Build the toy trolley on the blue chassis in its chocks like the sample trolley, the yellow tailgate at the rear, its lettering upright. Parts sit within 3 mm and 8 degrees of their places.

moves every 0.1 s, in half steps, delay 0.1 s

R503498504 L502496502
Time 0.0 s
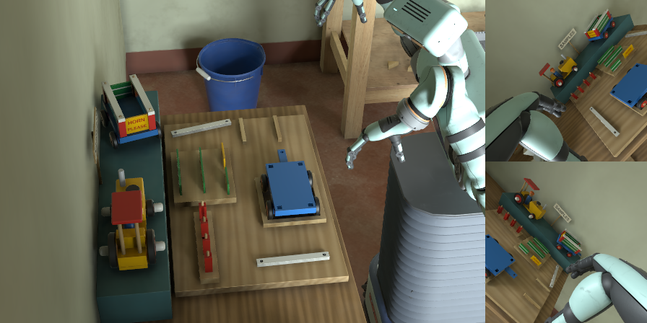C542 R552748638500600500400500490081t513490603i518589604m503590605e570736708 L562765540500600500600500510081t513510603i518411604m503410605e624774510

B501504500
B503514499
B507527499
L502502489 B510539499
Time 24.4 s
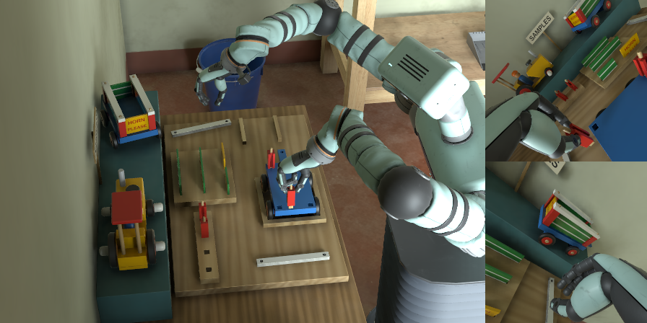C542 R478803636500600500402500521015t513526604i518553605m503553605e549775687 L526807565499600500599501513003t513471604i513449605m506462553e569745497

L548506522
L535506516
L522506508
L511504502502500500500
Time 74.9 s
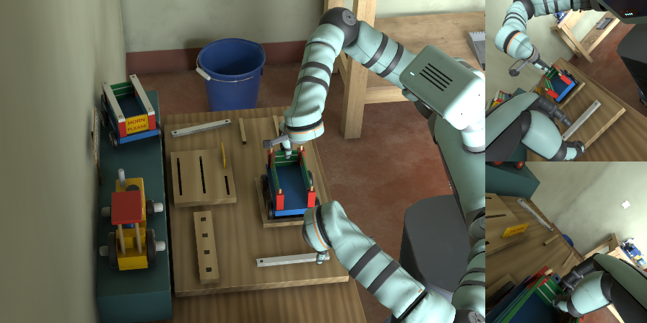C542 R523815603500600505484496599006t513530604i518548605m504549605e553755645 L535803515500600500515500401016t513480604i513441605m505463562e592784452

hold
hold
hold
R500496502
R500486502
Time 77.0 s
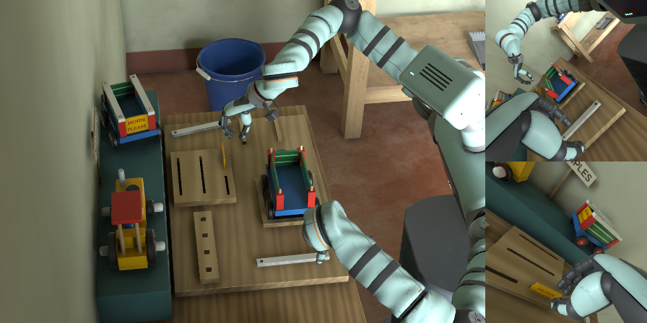C542 R492812615500600501401500516014t513526604i518553605m504553605e559765673 L535803515500600500515500401016t513480604i513441605m505463562e592784452

R472548513498466500500
R483544507498480500500
R495538505498490500500
R500526502
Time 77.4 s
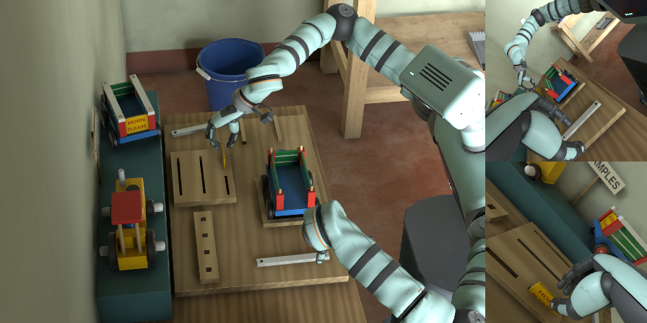C542 R485822618500600500401500490014t513526604i518553605m504553605e558773677 L535803515500600500515500401016t513480604i513441605m505463562e592784452

R502514502
hold
R502500500
hold
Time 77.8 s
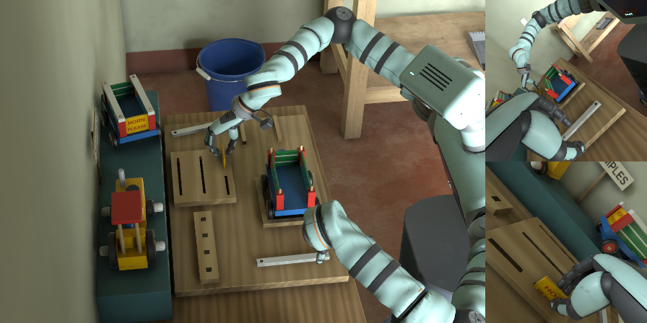C542 R485827618500600500401500488014t513526604i518553605m504553605e557775678 L535803515500600500515500401016t513480604i513441605m505463562e592784452

hold
R504496501t500501500i500499500
Rt500505499i500497499m500498499
Rt500502500i500498500m499498500
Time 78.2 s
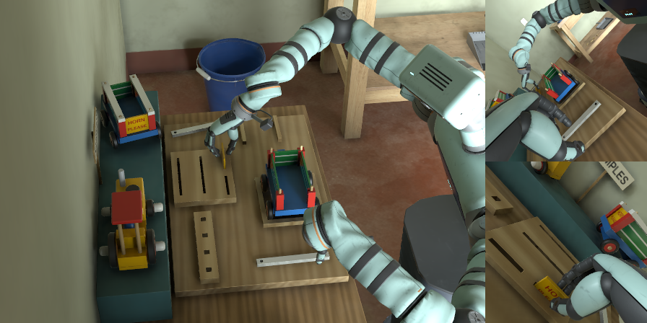C542 R485827618500600500401500488014t513527604i518553605m504553605e557775678 L535803515500600500515500401016t513480604i513441605m505463562e592784452

Rt500504500i500495500m499495500
Rt500503500
Rt500504500i500495500m500495500
Rt499504500i500495500m500495500
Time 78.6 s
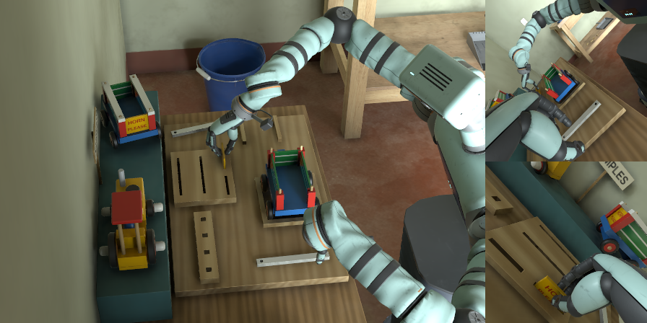C542 R485827618500600500401500488005t513531604i518548605m503548605e557775678 L535803515500600500515500401016t513480604i513441605m505463562e592784452

Ri500495500m500495500
Rt500502499i500498499m500499499
Rt501507497i500496498m501499498
Rt502513495i499494497m501497498
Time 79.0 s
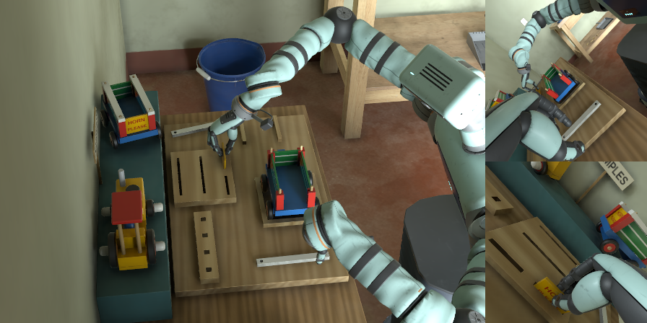C542 R485827618500600500401500488002t513531605i518545606m503546605e557775678 L535803515500600500515500401016t513480604i513441605m505463562e592784452

R502494500t501514494i499492496
R502488500t501513495m500496498
R504480501
R504464501t501511496m500495498
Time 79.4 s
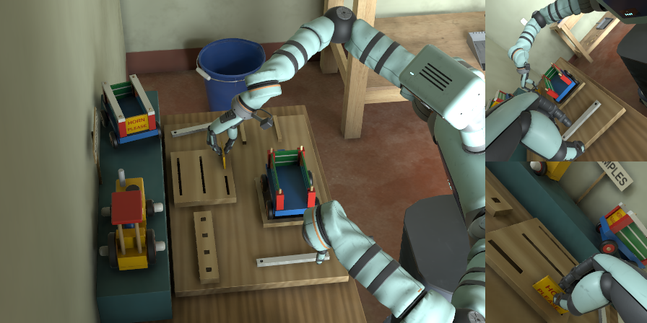C542 R485826618500600500401500488000t513534604i517546605m504546605e557774678 L535803515500600500515500401016t513480604i513441605m505463562e592784452

R506452497500502500500
R515444483500516500500
R531442466500532500500
R544444450502544500500
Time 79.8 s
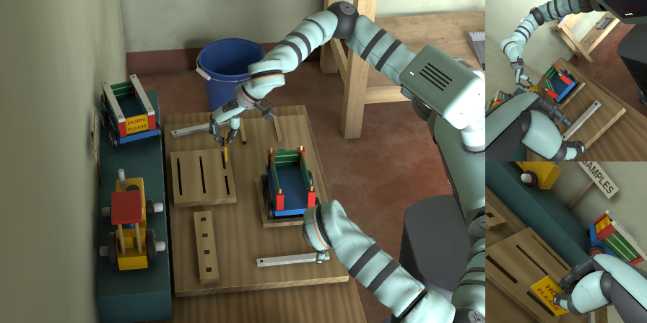C542 R488815615500600499400500497000t513533604i517545605m503546605e558770676 L535803515500600500515500401016t513480604i513441605m505463562e592784452

R553448440502554500500
R554454438500558500500
R556460438500558500500
R556464438500558498500
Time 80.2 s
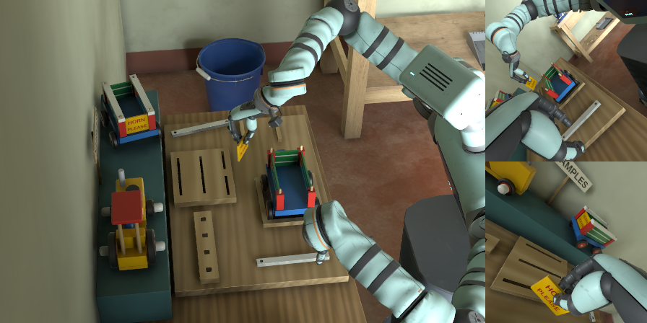C542 R499805602500600500407500537000t513533604i517545605m503546605e556759663 L535803515500600500515500401016t513480604i513441605m505463562e592784452

R556466438500558498500
R556468438500558500500
R554472438502558500500
R554476438500558498500
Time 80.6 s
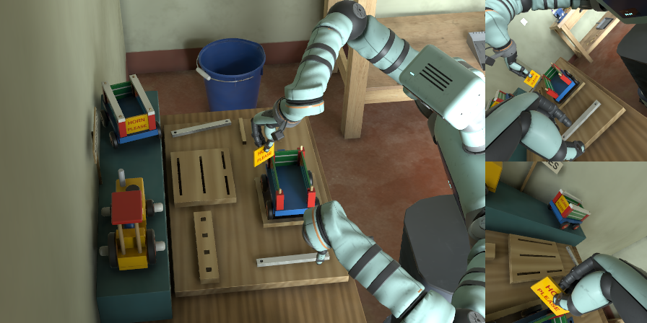C542 R511798588500600500433500574000t513533604i517545605m503546605e557749642 L535803515500600500515500401016t513480604i513441605m505463562e592784452

R555480440500556498500
R550488447500550500500
R545494454500544500500
R537500465500536498500
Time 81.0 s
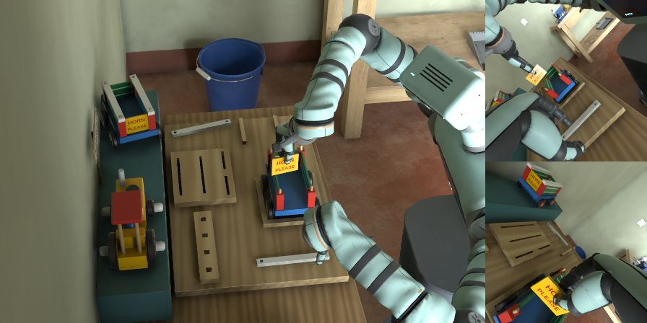C542 R522795574500600500469500595000t513533604i517545605m503546605e561745621 L535803515500600500515500401016t513480604i513441605m505463562e592784452

R528506473500528500500
R518512485500518500500
R507512495
R502506502498502500500
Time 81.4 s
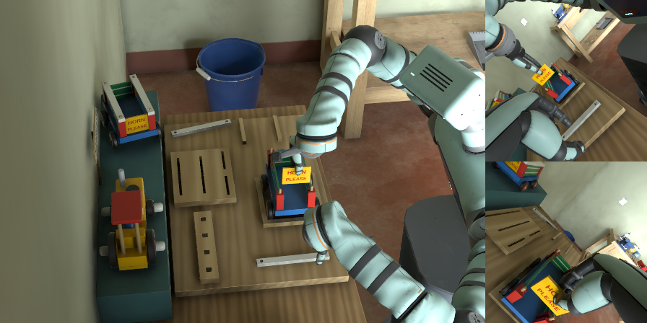C542 R527797569500600500487500599000t513533604i517545605m503546605e563747612 L535803515500600500515500401016t513480604i513441605m505463562e591784452

hold
hold
hold
R502504502508498499500
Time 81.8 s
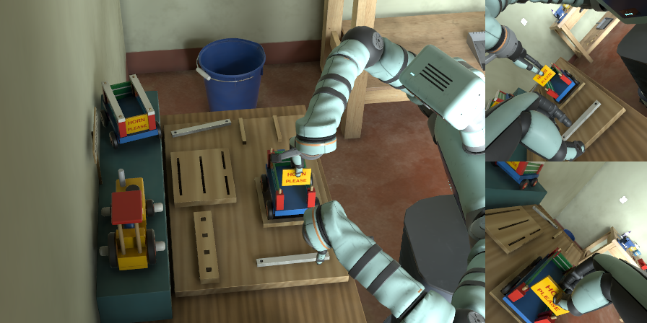C542 R527798569500600499487501599000t513533604i517545605m503546605e562747612 L535803515500600500515500401016t513480604i513441605m505463562e592784452

R502512500514496498500
R502516500
R502520502e482522499
R503522504
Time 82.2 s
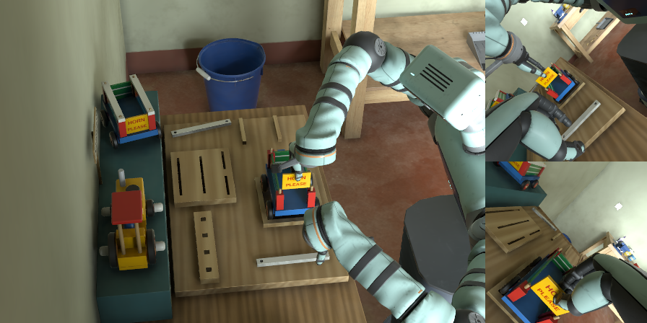C542 R527801568501600506486494599000t513533604i517545605m503546605e563748609 L535803515500600500515500401016t513480604i513441605m505463562e592784452

R503518504
R503508504
hold
hold
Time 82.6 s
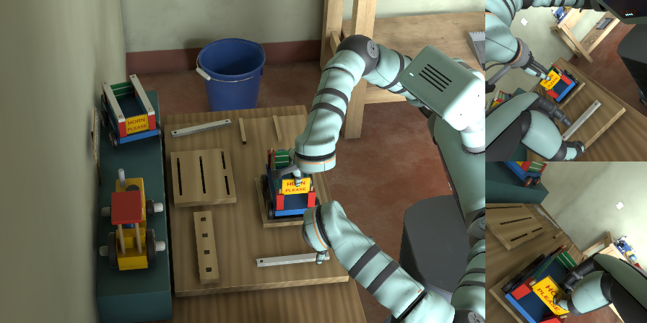C542 R527805569501600506486495599000t513533604i517545605m503546605e560751610 L535803515500600500515500401016t513480604i513441605m505463562e591784452

hold
R502498502
hold
R502502502
R503508504t502512495
R503516504
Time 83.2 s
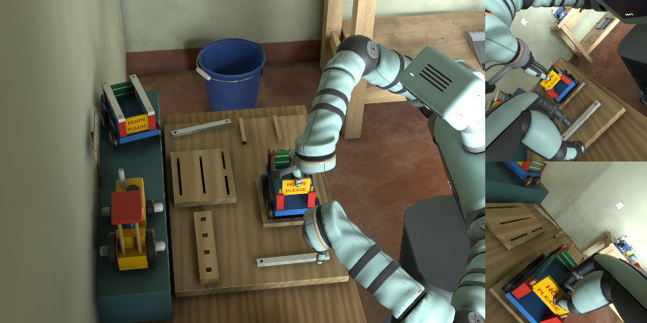C542 R527805569501600506486495599000t513533604i517545605m503546605e560752610 L535803515500600500515500401016t513480604i513441605m505463562e591784452

R502524502
R502528502502500500500e490518490
R502528502e492516491
R502520502t501506498i500496499m500498499
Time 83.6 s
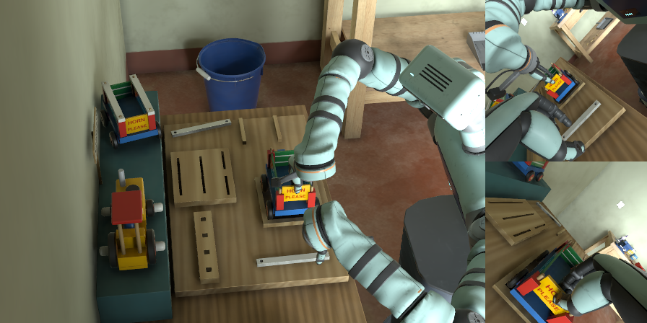C542 R527811569501600506486494599000t513533604i517545605m503546605e558754610 L535803515500600500515500401016t513480604i513441605m505463562e591784452

R503512504t500500501i500499500m500499500
R503506504t500499500i500501500m500501500
Rt500499500i500502500m500502500
R502498502t500499499m500503499
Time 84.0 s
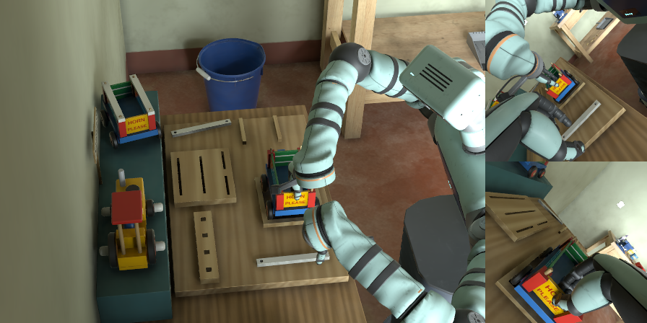C542 R527815569501600507486494599002t513531605i518546605m503546605e556756610 L535803515500600500515500401016t513480604i513441605m505463562e592784452

Rt500498500i500503500m500503500
Rt500496500i500504500m500504500
Rm500504500
Rt500497500i500503500m500503500
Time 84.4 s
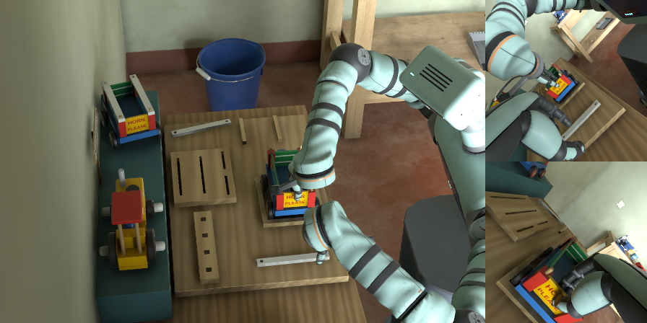C542 R527815569501600507486494599008t513530604i518550605m503550605e556756610 L535803515500600500515500401016t513480604i513441605m505463562e592784452

Le496498503
Re499504494 Le505480503
Rt500499500 Le511466504
Le511470504
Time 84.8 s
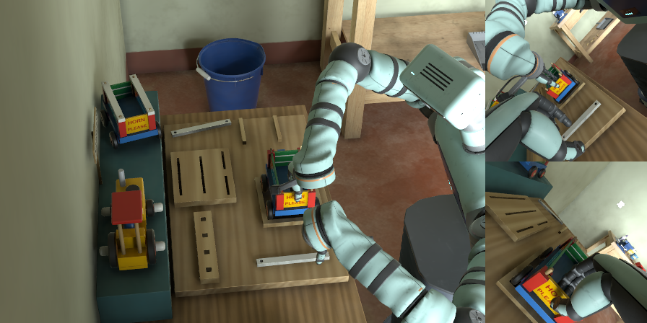C542 R527815569501600507486494599013t513527604i518552605m503552605e556756609 L535803515500600500515500401016t513480604i513441605m505463562e593781452

Le509472505
Le505478505
Le507472507
hold
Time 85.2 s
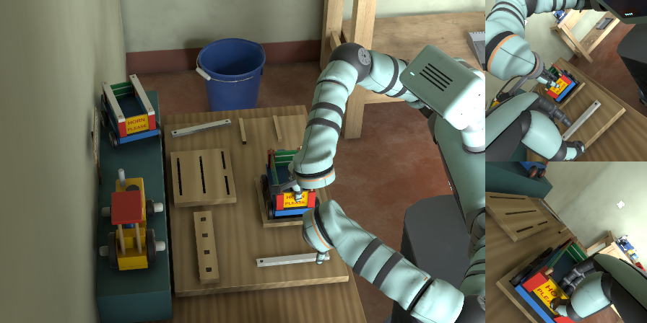C542 R527815569501600506486494599014t513526604i518552605m503553605e556756610 L535803515500600500515500401016t513480604i513441605m505463562e595775453

hold
hold
R502486502t500497500i500503500m500503500
R501472504t500493500i500507500m500507500
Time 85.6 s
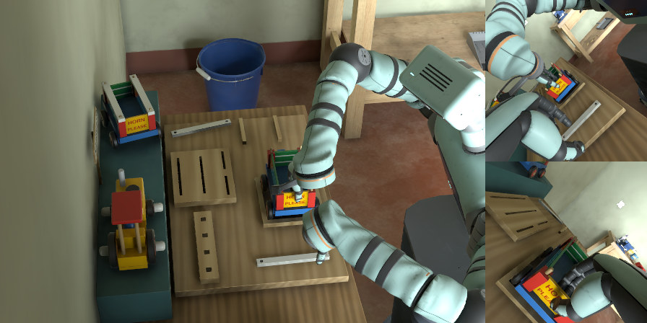C542 R527815569501600507486494599014t513526604i518552605m503553605e556756609 L535803515500600500515500401016t513480604i513441605m505463562e596773454

R496454515
R487440529498498500500
R472438551498496500500
R460446574498494500500 L501498504t500501500i500499500
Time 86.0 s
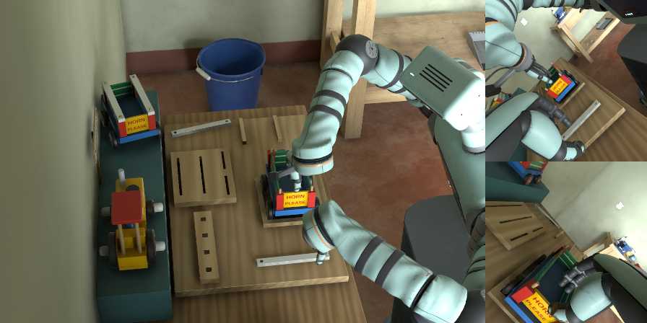C542 R525806571501600506485494599027t513520604i518559605m503559605e560750612 L535803515500600500515500401016t513480604i513441605m505463562e596773454

R452458585498494500500 L498504511
R448468590500494500500 L495512519
R449478592500494502500 L490528534
R449484592498494502500e487506565 L484542547e467504518
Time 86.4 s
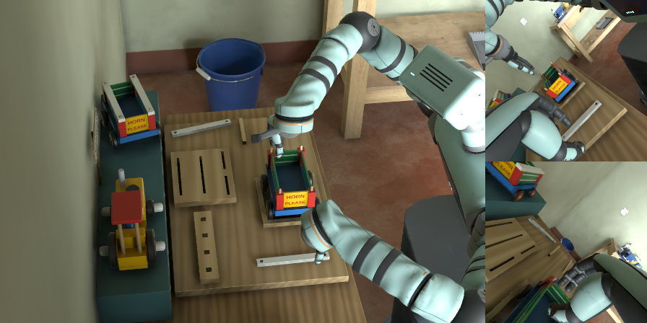C542 R515796589502600504481496598028t513520604i518559605m503559605e561745625 L534805517500600500515500401017t513481604i513440605m505463562e595773454

R447488594498494500500 L482552560
R447492594498494500500 L479556565
R447496592498494502500 L480552560
R447498592498494502500 L484544551
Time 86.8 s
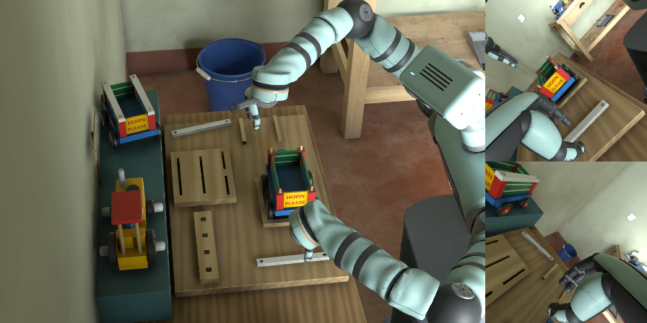C542 R502794609501600503476498597028t513520604i518559605m503559605e560746639 L529817529500600500515500401017t513481604i513440605m505463562e586775458

R449498594498494502500 L489534540
R449500592500494502500 L491526532
R450502588500494502500 L495516521
R453504583498494502500 L498508513
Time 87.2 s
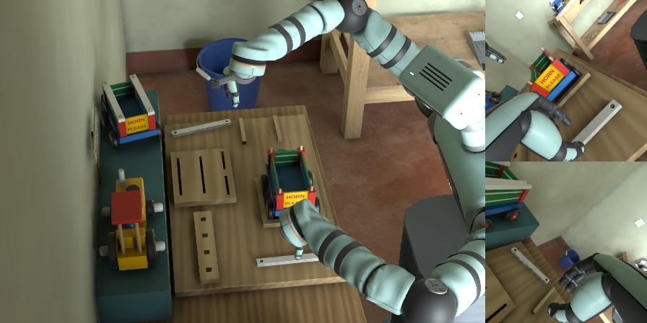C542 R490795630501600501472499596028t513520604i518559605m503559605e559749650 L526826538500600500515500401017t513481604i513440605m505463562e578778463

R460504574 L501502506
R466504563498496500500
R474502547
R480502536500498502500
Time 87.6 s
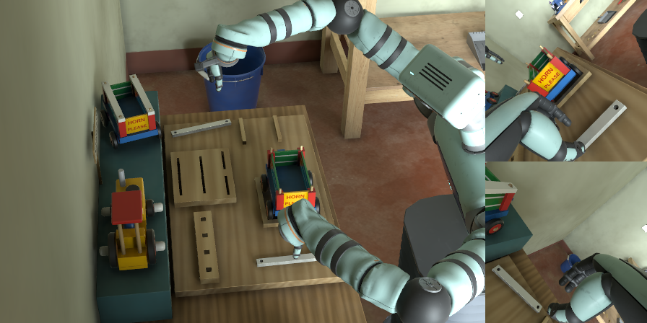C542 R480796647501600500468500595028t513520604i518559605m503559605e557754656 L525827540500600500515500401017t513481604i513440605m505463562e577778464

R488500524500498502500
R494498515500498502500
R499498506
hold
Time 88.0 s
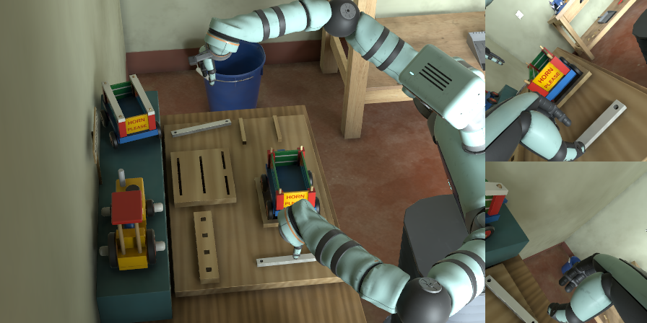C542 R476797653500600500467500594028t513520604i518559605m503559605e556756657 L525827540500600500515500401017t513481604i513440605m505463562e577778464

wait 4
R504496499
hold
hold
L502506500
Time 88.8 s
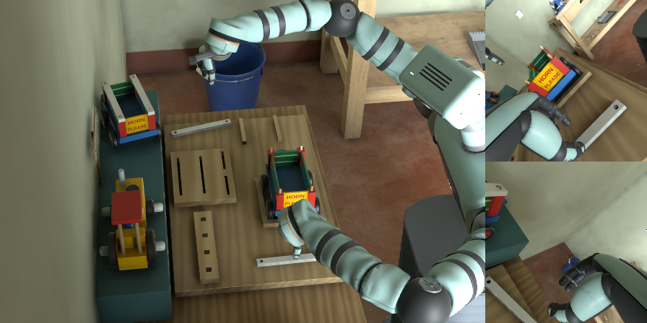C542 R476797653500600500467500594028t513520604i518559605m503559605e555756657 L525827540500600500515500401017t513481604i513440605m505463562e577778464

L502516500500502500500
L502526500
L502528502
L502522502e491508506
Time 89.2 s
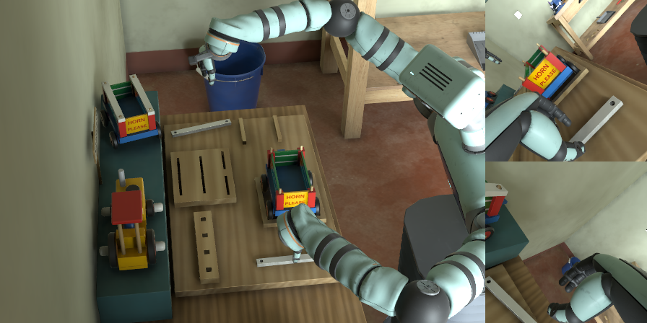C542 R476797653500600500467500594028t513520604i518559605m503559605e556756657 L525831540500600500514500401017t513481604i513440605m505463562e576780463

L502512500
hold
hold
hold
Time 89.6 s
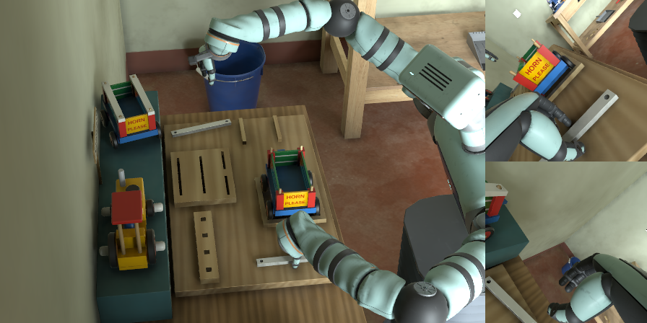C542 R476797653500600500467500594028t513520604i518559605m503559605e556756657 L525835540500600500514500401017t513481604i513440605m505463562e576781463

Lt500495500i500505500
hold
Li500505500
Lt500496500i500506500
Lt499496500i500505500
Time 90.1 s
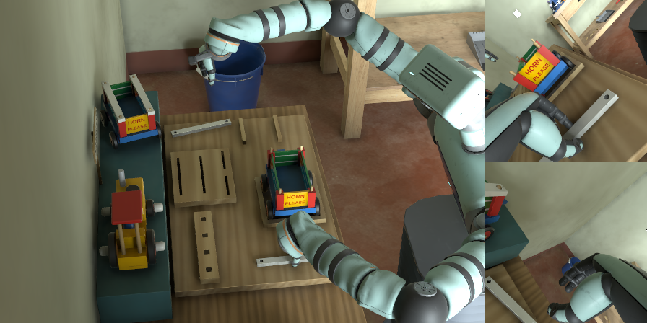C542 R476797653500600500467500594028t513520604i518559605m503559605e555756657 L525835540500600500514500401010t513476604i513445606m505463562e576781463

Li500506500
Lt499500500i500503500
Lt501495499i501506498
L502498502t502490497i502510496m500500497
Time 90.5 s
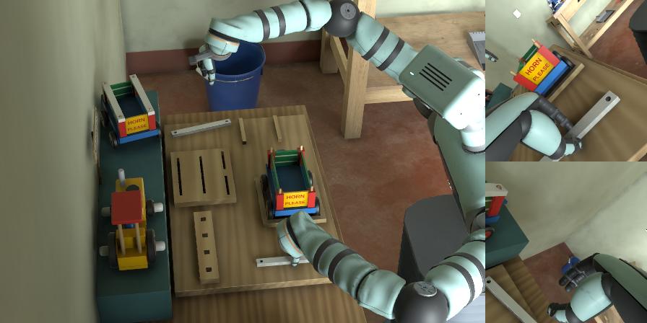C542 R476797653500600500467500594028t513520604i518559605m503559605e555756657 L525835540500600500514500401007t512475605i513449606m505463562e576781464

Lt502486495i502513495
L502492500
L502484500t501486496m500500497
L502470502i502513495
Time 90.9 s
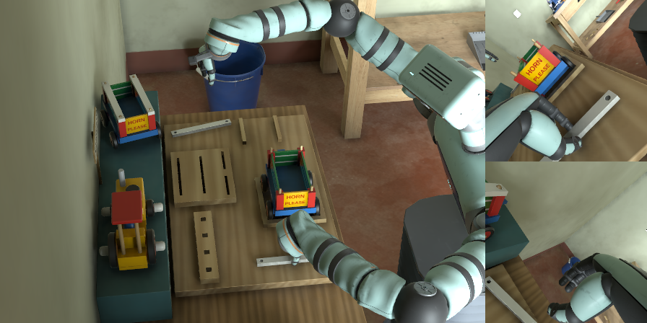C542 R476797653500600500467500594028t513520604i518559605m503559605e556756657 L525834540500600500514500401004t513474604i513450605m505463559e576781464

L503454504500496502500m500500497
L500436510500490500500
L499418518500484500500m500500497
L497410531500470500500e500448524
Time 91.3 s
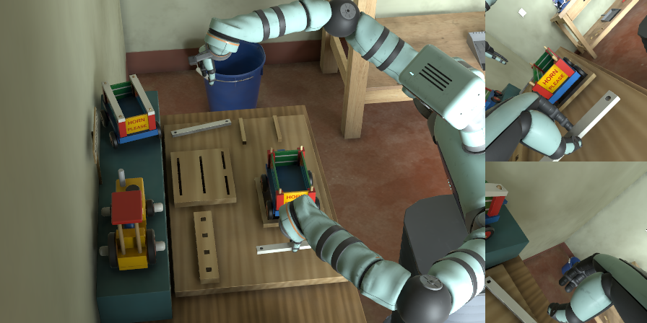C542 R476797653500600500467500594028t513520604i518559605m503559605e556756657 L525823541500600500519500402004t513474604i513450605m506463556e577777464

L493412544500456500500
L491422554500448500500m500499498
L490440559500442500500
L490456561500440500500
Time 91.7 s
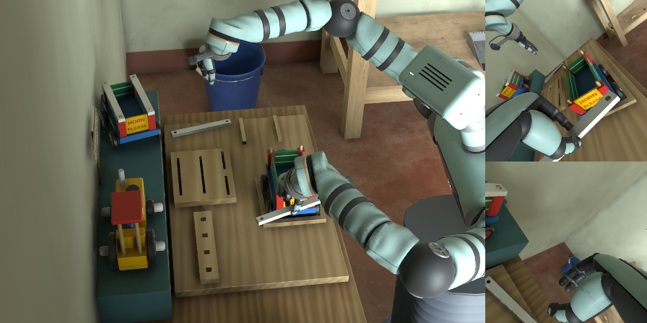C542 R476797653500600500467500594028t513520604i518559605m503559605e555756657 L523805552500600500552500414005t513474604i513450605m506462554e577764471

L492466560500440502500
L492474560500440502500e497436578
L492484560500442500500
L492490558500442500500e485462590
